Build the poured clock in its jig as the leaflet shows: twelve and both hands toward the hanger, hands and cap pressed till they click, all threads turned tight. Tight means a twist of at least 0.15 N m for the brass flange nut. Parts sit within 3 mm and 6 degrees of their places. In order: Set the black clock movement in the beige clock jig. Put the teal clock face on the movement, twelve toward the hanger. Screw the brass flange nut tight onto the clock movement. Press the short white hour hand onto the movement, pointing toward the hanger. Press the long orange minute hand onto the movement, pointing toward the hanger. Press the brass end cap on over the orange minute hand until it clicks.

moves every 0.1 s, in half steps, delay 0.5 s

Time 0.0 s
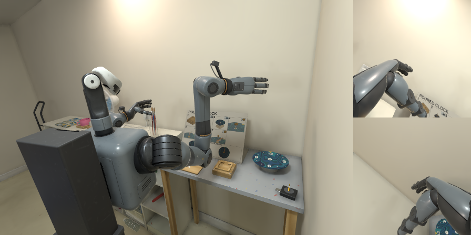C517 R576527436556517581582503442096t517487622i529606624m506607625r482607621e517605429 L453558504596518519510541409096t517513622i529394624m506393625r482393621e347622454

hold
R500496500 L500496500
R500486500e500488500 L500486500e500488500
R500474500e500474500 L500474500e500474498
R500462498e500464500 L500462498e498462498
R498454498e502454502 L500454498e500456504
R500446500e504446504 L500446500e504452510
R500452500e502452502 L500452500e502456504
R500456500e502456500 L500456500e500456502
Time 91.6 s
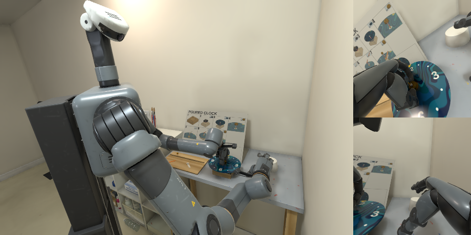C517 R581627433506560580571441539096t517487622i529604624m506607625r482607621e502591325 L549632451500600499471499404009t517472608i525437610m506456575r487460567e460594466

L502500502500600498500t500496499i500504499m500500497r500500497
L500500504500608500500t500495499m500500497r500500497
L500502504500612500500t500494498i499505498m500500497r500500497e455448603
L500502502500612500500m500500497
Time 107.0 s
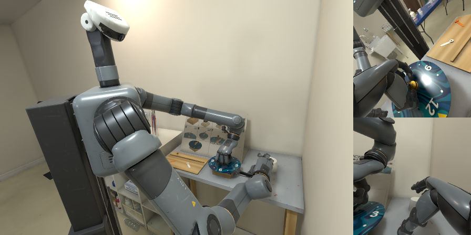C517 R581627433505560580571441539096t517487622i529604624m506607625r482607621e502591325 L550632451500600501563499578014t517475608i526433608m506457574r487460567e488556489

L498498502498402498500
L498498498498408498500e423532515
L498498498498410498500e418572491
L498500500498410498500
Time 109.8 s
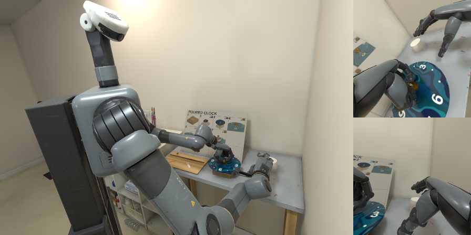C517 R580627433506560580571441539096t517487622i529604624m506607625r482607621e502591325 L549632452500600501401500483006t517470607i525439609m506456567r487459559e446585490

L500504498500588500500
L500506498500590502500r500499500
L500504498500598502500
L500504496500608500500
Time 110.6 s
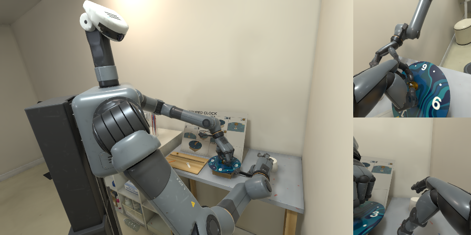C517 R580627433506560580571441539096t517487622i529604624m506607625r482607621e502591325 L550632451500600501471499596007t517471607i525439609m506455564r486457556e467558504

L498506498500610500500e568486428
L498506498500610500500
L498506498502612500500
L498506498502602500500t501495499i500505498
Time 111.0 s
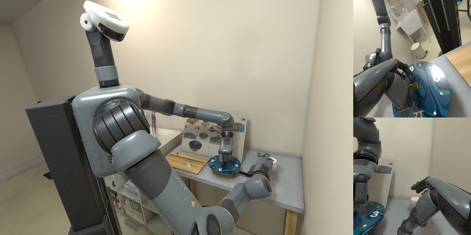C517 R580627433506560580571441539096t517487622i529604624m506607625r482607621e502591325 L550632451501600500551499586007t517471607i525439609m506455564r486457556e485558492

L498506498502562502500t500499500i500502500
Lt500501500i500499500
Lt499502500
Lt499503500i500498500
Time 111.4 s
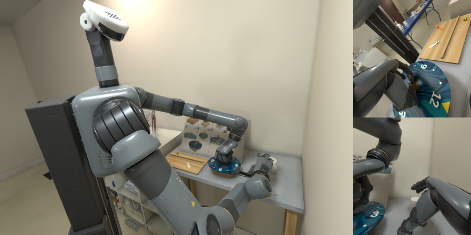C517 R580627433506560580571441539096t517487622i529604624m506607625r482607621e502591325 L549632451501600499598499522007t517471607i525439608m506455564r486457556e496555479

Li500497500
Lt500503500i500496500
Lt500501500
L500498500i500498500m500501505r500502504
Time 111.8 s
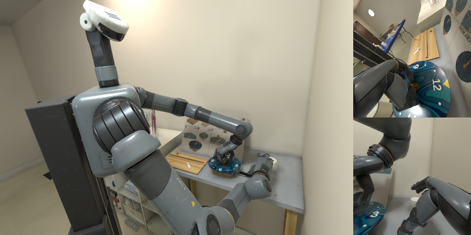C517 R580627433506560580571441539096t517487622i529604624m506607625r482607621e502591325 L549632451500600500600500495008t518472607i525438608m506455564r486457556e498555476

Lm500502507r500503506
Lm500500508r500502507
Lt500500501m500499506r500501506
Lm500499504
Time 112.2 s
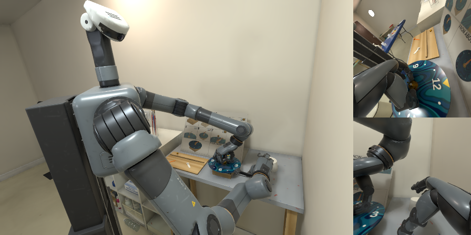C517 R580627433505560580571441539096t517487622i529604624m506607625r482607621e502591325 L549633451500600500600500495014t517475607i526434609m506455564r486457556e498555476

Lr500500502
Lm500500501
Lr500500501
hold
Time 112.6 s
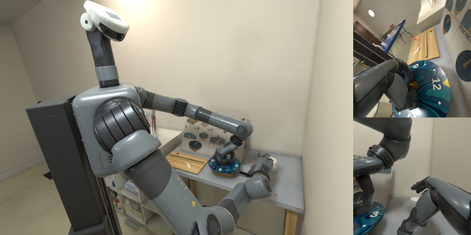C517 R581627433506560580571441539096t517487622i529604624m506607625r482607621e502591325 L549633451500600500600500495013t517475607i526433609m506456572r487460564e498555476

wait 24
L500500500500464500500t500499500e496498510
L500498500500428500500
L502498502500414500500
L502498502498414500500
L502498502498412500500e462510549
L502498502500418500500t500498500i500502501
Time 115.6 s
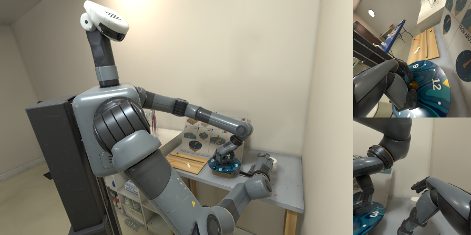C517 R580627433505560580571441539096t517487622i529604624m506607625r482607621e502591325 L549633450500600500600500498014t517475608i526433609m506456574r487460567e498555476

L500498502498450500500t500496500i499504501
L500498500498482500500t500496500i499505500
Lt500501500i499506500
Li500501499
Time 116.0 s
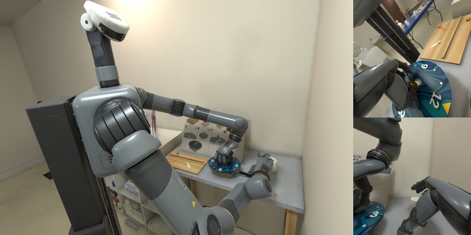C517 R581627433505560580571441539096t517487622i529604624m506607625r482607621e502591325 L550633451500600500582500558013t517474608i526433609m506456574r487460567e491557485

Lt501498498i500503498m500500499r500500499
Lm500500498r500500498
Lt501496499i500503499
Li500503499m500500498r500499498
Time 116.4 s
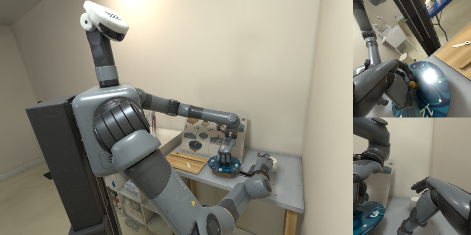C517 R580627433505560580571441539096t517487622i529604624m506607625r482607621e502591325 L550632451500600500560500580008t517471608i525437609m506456574r487460567e487558489

L500502500t500496499i499504498r500499498
L500504500i499505498m500500498
Lt501495499i500506498r500500498
L498506500500504500500t501494498m500500498
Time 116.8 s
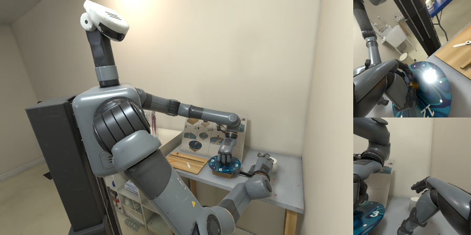C517 R580627433505560580571441539096t517487622i529604624m506607625r482607621e502591325 L550632451500600500560500580007t517471607i525439608m506456573r487460565e487558489

L498506500500526500500i500507497
L498506500500552500500t501493498r500500499
L498506498500564500500
L498506500502566500500t500492498i499509496m500500499r500500499e533488461
L498506500502566500500
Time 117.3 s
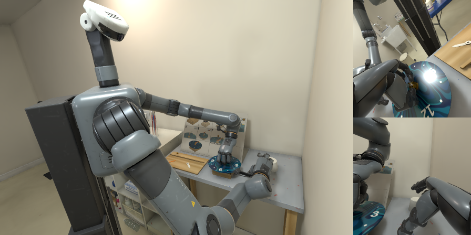C517 R580627433506560580571441539096t517487622i529604624m506607625r482607621e502591325 L550632451500600500561500579007t517471607i525439609m506456570r487459562e488558489

L498506500500566500500t500491497i499510495m500500498r500499499
L498506500500566500500
L498508500502562500500t500490496i499511494r500499498
L498508500502540502500
